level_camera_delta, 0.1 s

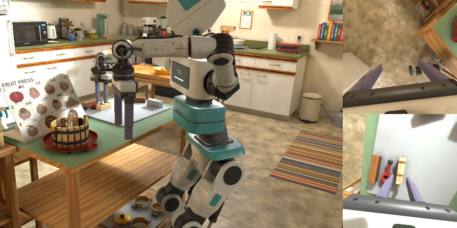R -402 558 1965, 0 100 0, 89 0 -45, 46. L -143 386 1033, 0 100 0, -37 0 93, 128. Base. Camera 630, 1 30 95, 100 -4 0

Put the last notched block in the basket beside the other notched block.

R501502501500501500500 L500500500 B500500500
